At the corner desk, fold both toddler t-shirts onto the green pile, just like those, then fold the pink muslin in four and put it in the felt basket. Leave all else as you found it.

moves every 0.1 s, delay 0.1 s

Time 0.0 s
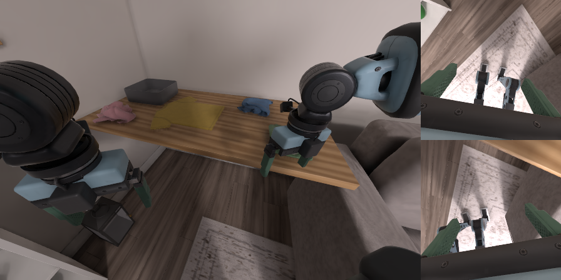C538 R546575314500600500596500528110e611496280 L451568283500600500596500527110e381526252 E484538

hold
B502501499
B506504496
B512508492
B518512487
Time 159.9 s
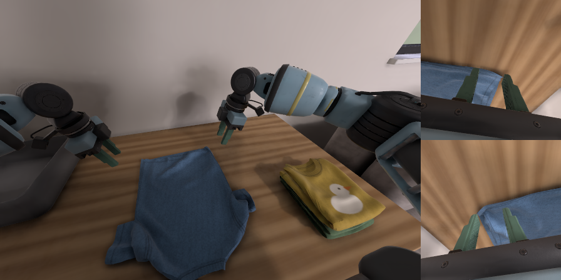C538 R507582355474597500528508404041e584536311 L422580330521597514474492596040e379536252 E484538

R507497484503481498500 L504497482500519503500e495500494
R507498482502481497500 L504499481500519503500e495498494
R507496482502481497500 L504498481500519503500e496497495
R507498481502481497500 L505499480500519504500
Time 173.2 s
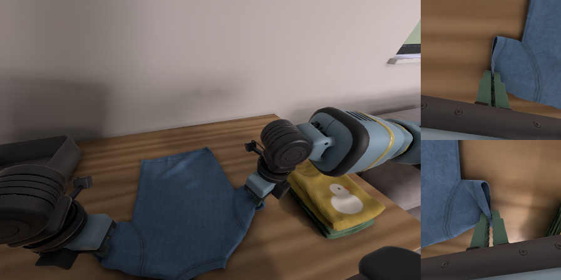C538 R531598304500600500581500559007e609543300 L437597274500600500600500502003e368542238 E484538

R496483499501507497500 L499500500500500491500
R494482498501506497500e490485506 L500499500500500491500
R492480497501506497500e487484507 L501499500501500491500
R489479497501507497500 L500499500501500491500
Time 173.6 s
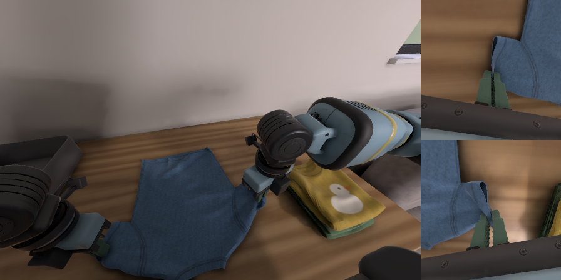C538 R530592303504600501586496551007e605538302 L437597274512599500599488502003e365544232 E484538

R485479496501507497500 L500500499500500491500
R482479495501506496500 L500500500500500491500
R478480493500506496500 L500499500500500490500
R474482492501507497500 L500499500500500490500
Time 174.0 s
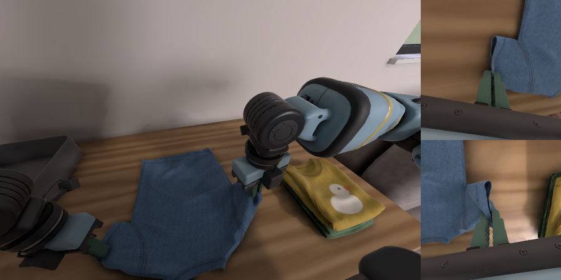C538 R524583302509600503590490542007e595532307 L437596274525597500597475501003e363546226 E484538

R470484491501507497500 L500500500500500491500
R467487491501506497500 L500500500500500491500
R465491490501506497500e457487506 L500499500500500491500
R464494490501506497500e456487503 L500499500500499491500e497500488
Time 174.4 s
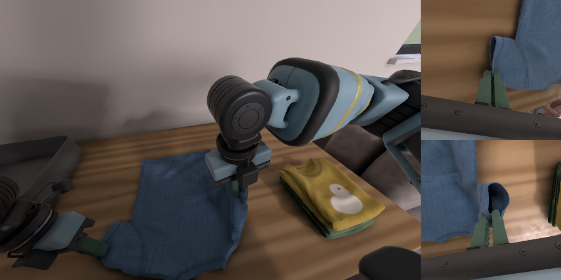C538 R511575298515599503593485533007e579526311 L437596274538592500592462501003e361548220 E484538

R463498489501507497500e454490501 L500500500500499491500
R463503489501507498500 L500500500501500492500
R464507490501506498500 L500500500501500495500
R466510491501506497500 L500499501500500498500
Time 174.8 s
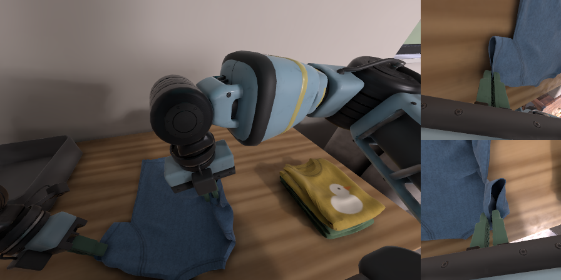C538 R495574293520598503595480523007e559522312 L437596274550587501587450501003e360548215 E484538

R469514491501506497500
R472517492501506497495
R476519494501507497500
R480519495501507498500
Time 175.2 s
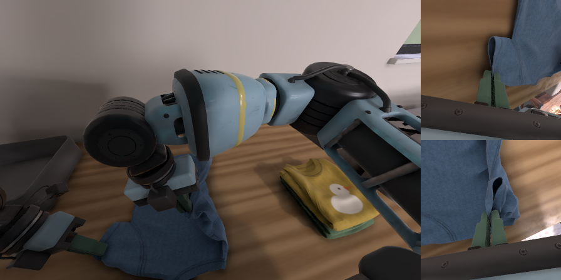C538 R482580290525597502596475514002e542524310 L437596274551586501586448501003e359549215 E484538

R485520496501506498500
R488521496501506497500
R491520497501507497500e486507496
R494518498501507497500
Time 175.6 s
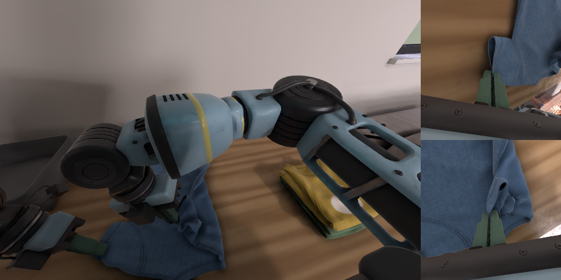C538 R475589288529596501596471504002e532529308 L437596274551586501586449501003e359549215 E484538

R496517499501506497500
R498515499501506497500
R499508500
hold
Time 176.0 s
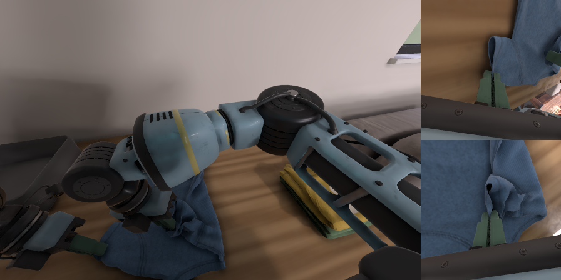C538 R473596287534594499594466494002e528532306 L437595274551586501586449501003e359549215 E484538

hold
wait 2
L500501499
hold
hold
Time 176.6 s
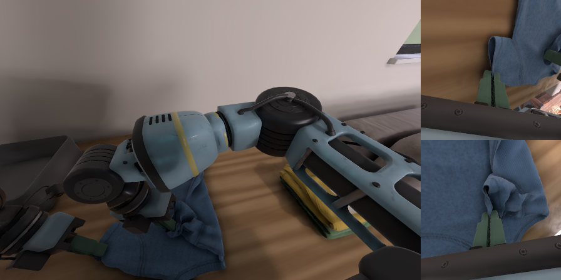C538 R473597287534594499594466493002e528532306 L437596274551586501586449501003e359549214 E484538

hold
R501494501500497501500
R502488501499495503500
R503484501499494503500
R505482501499494503500
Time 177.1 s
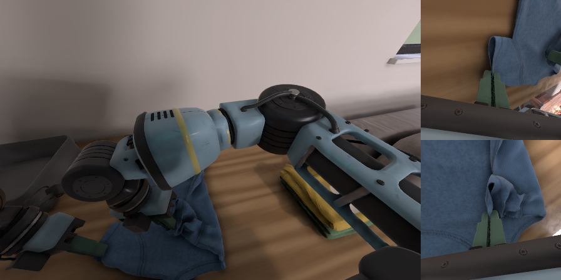C538 R473594287532595500595468497002e529531307 L437596274552586501586448501003e359549214 E484538

R508480501499493503500
R511480503499493503500
R515480504499494503500
R519480505499494503500e526488505
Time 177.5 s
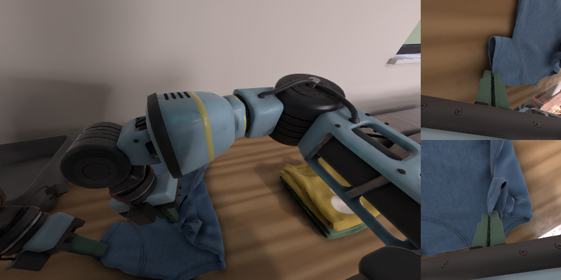C538 R476586288527596502596473507002e535527308 L437596274552586501586448501003e359549214 E484538

R523481506499493503500e529489505
R526483508499493503500e532492505
R530485509498494503500e537495505
R533489509498494502500e540497504
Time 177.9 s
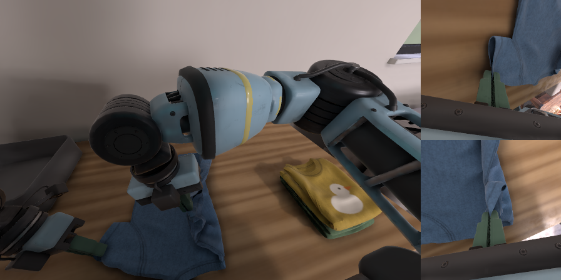C538 R486578291522597503596478517002e548523311 L437596274552586501586448501003e359549214 E484538

R536493509499494502500 L500500500500500503500
R537496510499494503500 L500500500500500506500
R538500511499493503500 L500500500501500508500
R538504510499493503500 L500500500501500508500
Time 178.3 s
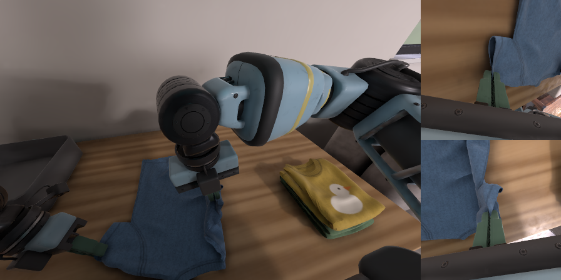C538 R503574295517599502595483528002e571524312 L437596274546589501589454501003e360548217 E484538

R536509510499494503500 L500500500500500507500
R534512510499494503500 L500500500500500507500
R531515509499493502500e539512490 L500500500500500508500
R528517507499493502500e536513489 L500501500500500508500
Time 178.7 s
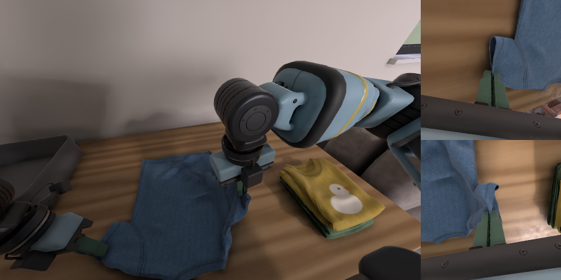C538 R517578299512599502593488536002e586529310 L437596274537593502593463501003e361547220 E484538

R524519507499494503500e531515489 L499501500500500508500
R520521506499494503500e528514489 L500501500500500507500e504494511
R516522505499494503500 L500501500500500507500
R512521504500494503500 L500500500501500508500
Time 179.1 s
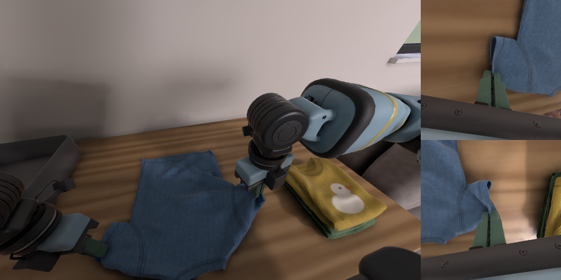C538 R528585302508600501589492545002e600534305 L437596274526596502596474501003e362545224 E484538

R509521502499493503500 L499502499500500508500
R506518502499493503500 L499500500500500508500
R504517501499494503500 L500501500500500508500
R502514501499494503500 L500501500500500507500
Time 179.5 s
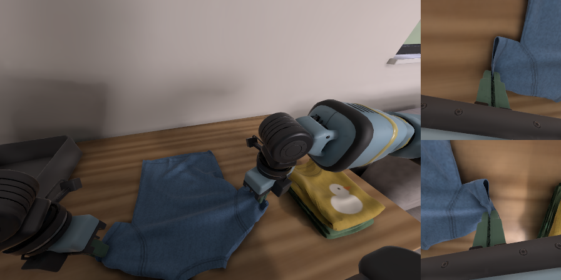C538 R532595303503600501584497554002e607540301 L436597274515599502599485501003e364544230 E484538

R501508500 L500501500500500504500
R500503500500499501500
hold
hold
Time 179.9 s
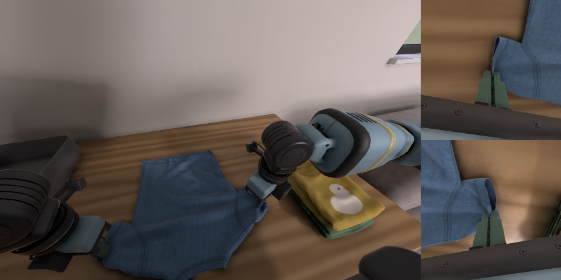C538 R532599303500600500581500559002e609543300 L436597274508600502600492501003e366543233 E484538

hold
hold
R500500500500500500510 L500500500500500500510
R501500501500500500509 L499500500500500500508
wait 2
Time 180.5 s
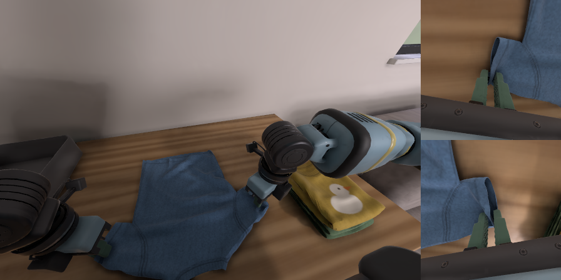C538 R532599303500600500581500559012e609543300 L436597274509600502600491501011e366543233 E484538

R500499500500500500511 L500499500500500500511
L499499500
R502499502500500501505 L497499500500500499508
R505499503500500502500 L494499500501500497500
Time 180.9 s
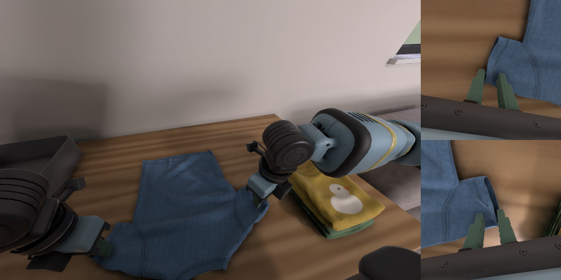C538 R532599304500600500581500559024e610543299 L436597274509600502600491501024e365543232 E484538

R507499505499500503500 L491499499501500495500
R508499506499500504500 L487499499501500495500
R507498506499500504504 L487499500502500495504
R506497505499500504500 L488498501502500495500
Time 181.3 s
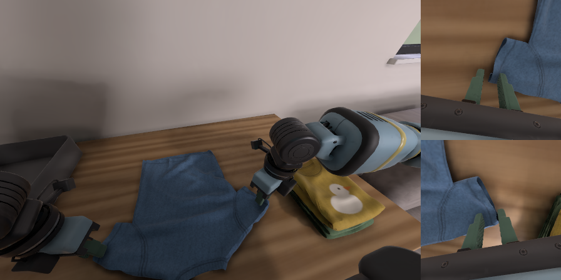C538 R535598306495600499581504558024e614543296 L432596274515599504599485501024e362544226 E484538

R503493503499501502504 L491494503501499497504
R499487500500503499500 L494489506499498501500
R495479499501504497504 L496483508498498505504
R492472498501504496500e485484511 L496476510498498506500
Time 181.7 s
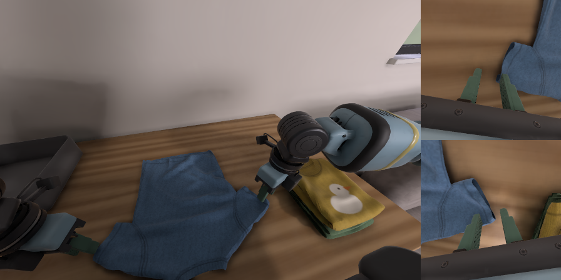C538 R536595307493600498582507557032e616542295 L428594275518598505598482502032e361544221 E484538

R489471497501504496504e482481512 L496475511498497505504e506484515
R488477497500505496500 L496480512498497505500
R487486497500506497500 L496488513499498504500
R486494496500507498500 L497495514500498502500
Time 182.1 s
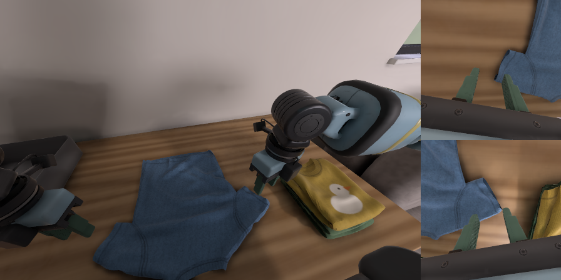C538 R532584306499600500586501551040e609536299 L426584280510599503599490506040e363538228 E484538

R484498495500508500500 L498498516500497501500
R483500495500509500500 L500500517500497500500
R481501494500509500500 L502500518501497500500
R479501493500509500500 L503500520501497500500
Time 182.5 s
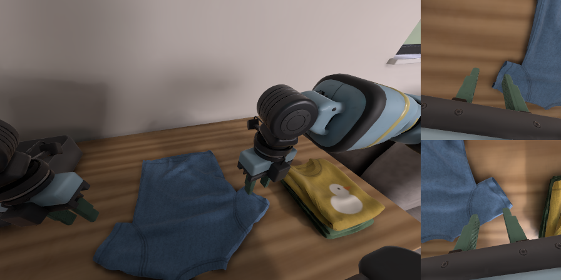C538 R525582304500600500591500540040e602534304 L426583286508600503599491510040e366537232 E484538

R478500493500509500500 L504500522501497500500
R477500493500509501500 L506500523
R474500492500509501500e475494509 L508500525501498501500
R473500491500509500500e473493509 L509500526501497501500
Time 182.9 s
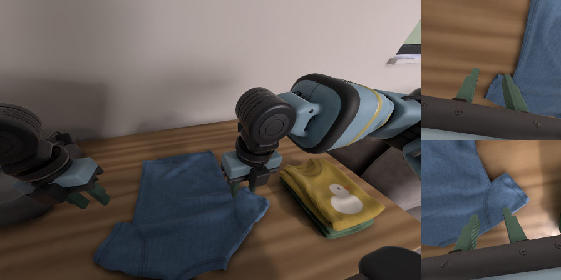C538 R516582301500600500596500527040e592533308 L428582296508600504599491514040e369537239 E484538

R471500491500509500500e469494508 L510499527501497500500e515497521
R469500490500509501500e468495507 L511499529501497500500e517497522
R468501489500509501500 L512500531501497500500e519497523
R467501489500509500500 L513500532501497500500e521497523
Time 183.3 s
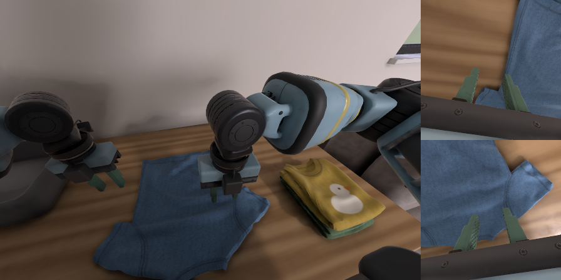C538 R502582296500600500599500512040e575529312 L433582309507600505598492519040e378536251 E484538

R465500489500508500500 L515499534501497500500
R463500488500508500500 L516500535501497500500
R462502487499509500500 L517501536501497500503
R460501487500509501500 L518500538501498501500
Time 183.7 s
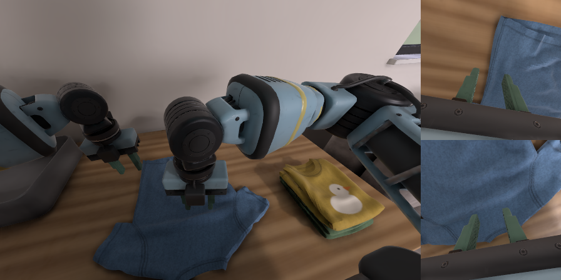C538 R488583292501600500600499501040e562528313 L438582322508600506597491523040e386536259 E484538

R458501486500509501500 L519500539501498501500
R457501485500509501500 L519500540501497500500
R456502484500509500500e455496489 L515500532
R454502484500509500500 L508500516501499500500
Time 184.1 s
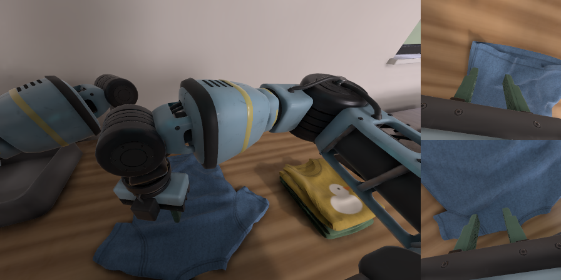C538 R470583286500600500599500487040e543528311 L446582339507600506596492526043e403536270 E484538

R464501488500507501500
R482500494
hold
hold
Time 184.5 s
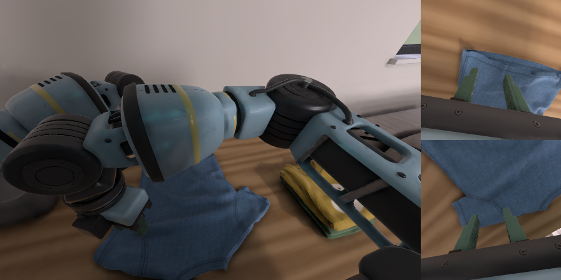C538 R456583281500600500597500477040e529527306 L449582343507600507596491527043e408536273 E484538

R500500500
B500502500
B500508500
B500516500
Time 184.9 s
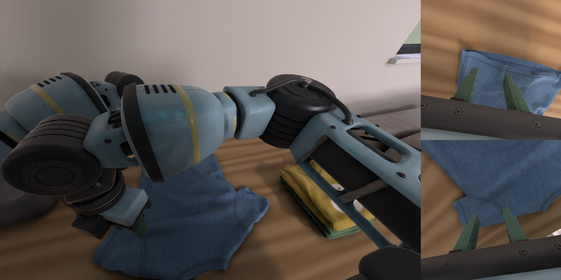C538 R456583281500600500597500477040e529527306 L449582343507600507596491527043e407536272 E484538

B500524501
B500529501
B500530501
B500528500
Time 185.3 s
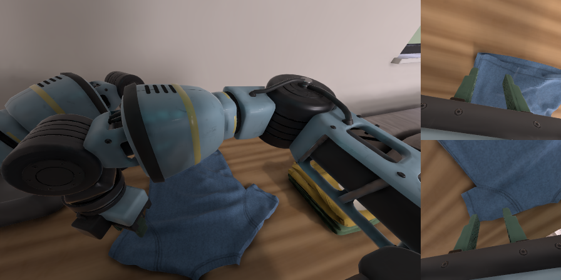C538 R456583281500600500597500477040e529527306 L449582343507600507596491527043e407536272 E484538

B500523500
B500516500
B500508500
hold
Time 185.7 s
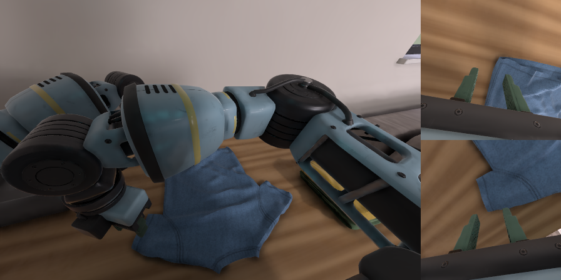C538 R456583281500600500597500477040e529527306 L449582343507599507596491527043e407536273 E484538

hold
hold
hold
hold
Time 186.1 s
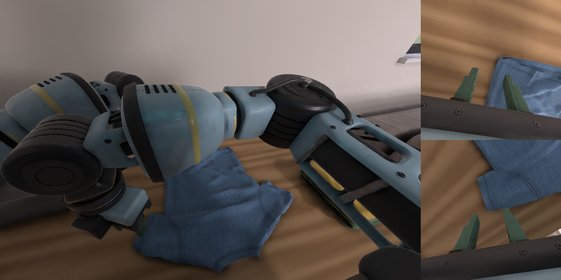C538 R456583281500600500597500477040e529527306 L449582343507599507596491527043e407536272 E484538

hold
R499507503503497500500 L504507502499500501500
R497513506507493499500 L508514504498500502500
R497516506508492499500 L510517504498500503500
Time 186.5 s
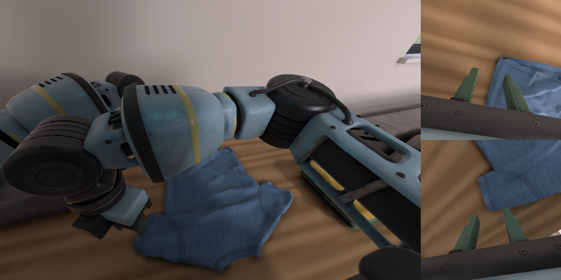C538 R456584282500600502598501479040e529527306 L449583343507600507596492527043e408536273 E484538

R497514506508492499500 L508515504498500503500
R497514505508492499500 L507514503498500502500
R497513504509492499500 L506513503498500502500
R499513503509492499500 L504512502498500502500
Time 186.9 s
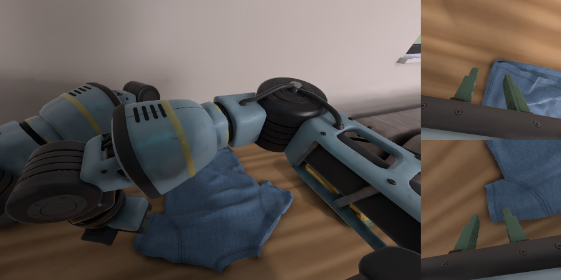C538 R454591284500599514600501491040e525528304 L453590345503600503596496527043e415539276 E484538

R499512502508493499500 L503512501498500502500
R499511502 L502512500498500502500
R499511501501498500500 L500511500
R500511501 L500510500
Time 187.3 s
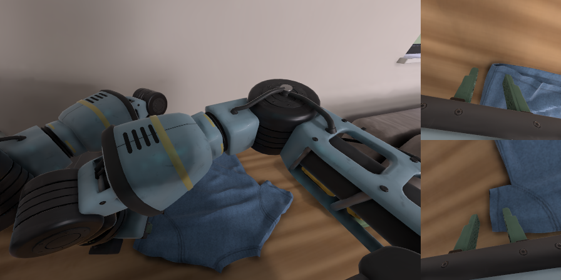C538 R454596285500597524600500501040e523529303 L454595346500600500596500527043e419542277 E484538

R500510500500500500500 L500510500
R500509500 L500509500
R500508500 L500508500
Re498500499
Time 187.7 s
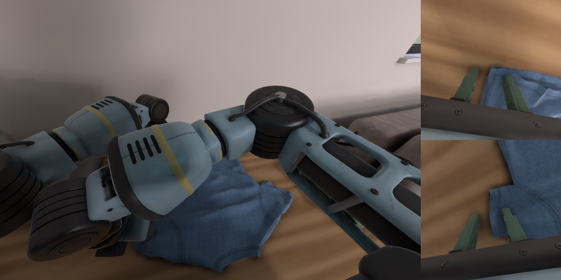C538 R454601285500597524600500502040e522532304 L454599346500600499596500527043e420544277 E484538

L500504500
hold
R500503500
R500503500500500500495 L500503500500500500492
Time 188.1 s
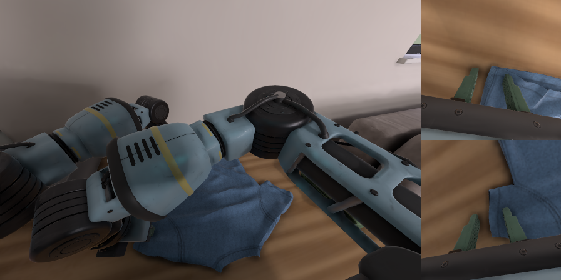C538 R454601285500597524600500502040e522531304 L454599346500600500596500528043e419545277 E484538

R502503501 L502503501
R504503501500500501492 L503503501500500501491
R505503501 L504503501
R505503501500500501494 L504503501499500501490
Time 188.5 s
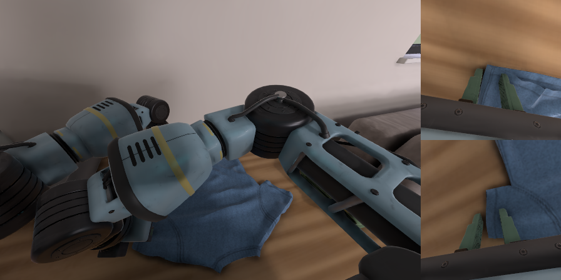C538 R455601285500597525600500502028e523531304 L455599346500600501596500528028e420545278 E484538

R505503501 L505503502499500500490
R505503501499500500490 L503503501500500500493
R504503500499500500490 L503503501
R503503500500500500496 L503503501500500501496
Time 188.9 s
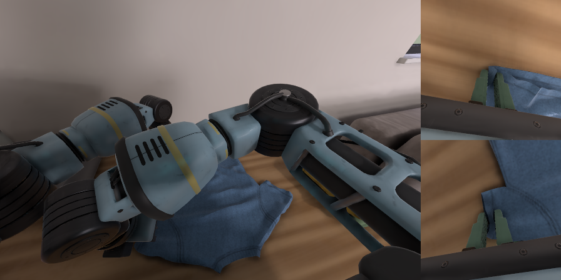C538 R457601285500597524600500502012e525531305 L457599347500600500596499528012e422545278 E484538

R503503500
R503503501500500500503 L502503500499500500503
hold
R501503501500500500495 L501503500500500500495
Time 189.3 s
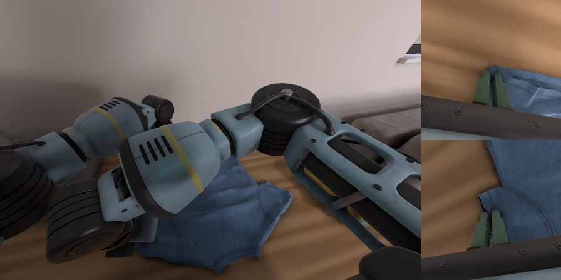C538 R457601285499597524600500502007e525531305 L458599347500600500596500528008e423545278 E484538

R501503501 L501503500
hold
hold
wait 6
R502497501499498501500 L501500500500500501500e501495500
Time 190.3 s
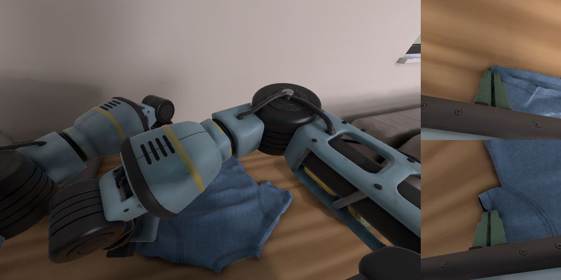C538 R458601285499597524600501502003e526531305 L458599347500600501596500528003e423545278 E484538

R502490501498496502500 L501497501501500502500
R503485501498495503500 L501495501502500502500
R504484501499495503500 L502494500503500502500
R506483502499494504500e517490505 L502493501503500502500
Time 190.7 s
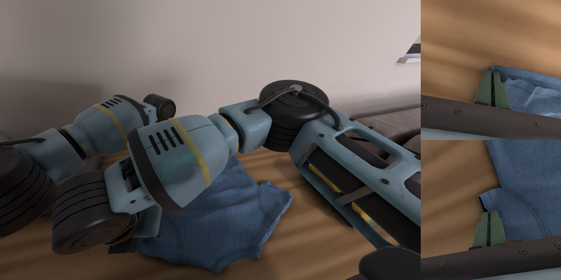C538 R458597285495597522600503507003e529529306 L459598347498600502596502528003e423543278 E484538

R509483503498494504500e520491506 L503493501503501502500
R512482504498495503500e523493506 L505493501502500502500
R515483504498495503500e526492506 L505493502502500502500
R518484505498495503500e529493506 L506494502502500502500
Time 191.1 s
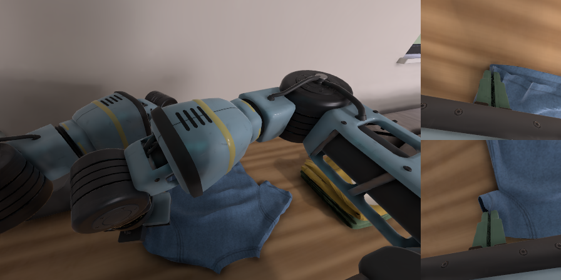C538 R462590287488597520599509515003e538526309 L460596347495600506596503528003e423541278 E484538

R521484507498495503500 L507493502503500502500
R523486508499495503500 L509493503503500502500
R525488508499494503500 L509494503502500502500
R528491509498494503500 L510495503502500502500
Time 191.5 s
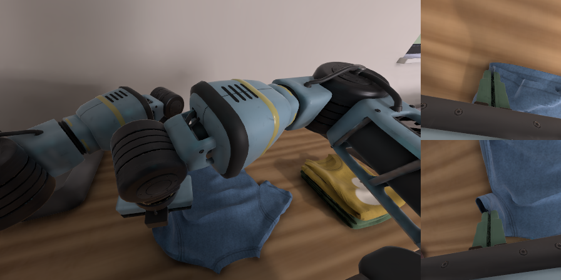C538 R471583289482597516597514522003e551524311 L463592348492599510596505528003e425539278 E484538

R530494509498495503500 L510496503503500502500
R530497509498495503500 L511498504503500502500
R529500509499495503500e541506497 L510498503502500502500
R528504510499495503500e541509496 L510499503502500503500
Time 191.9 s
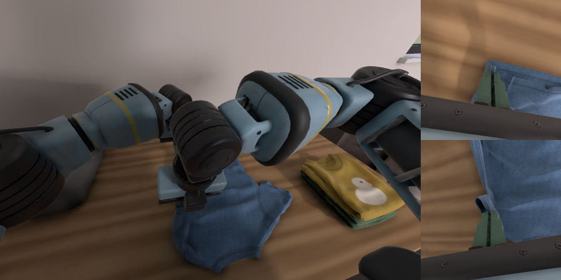C538 R484580293476596512593520530003e569526312 L468591350489598514596507528003e429538279 E484538

R527507509498495503500e540513494 L510500503503500503500
R525510508498495503500e537515493 L509502503503500502500
R522512507499494503500e534515492 L507503503503500502500
R519513506498494503500e529514491 L506503502502500502500
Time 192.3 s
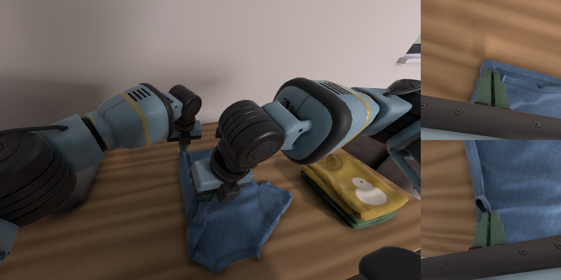C538 R496583297470595507589526537003e590532309 L472591351485597518595510528003e434537279 E484538

R516514505498495503500 L506503502502500502500
R513516504499495503500 L505505501503500502500
R510517504499495503500 L503506501503500502500
R507516503498495504500 L502505501502500502500
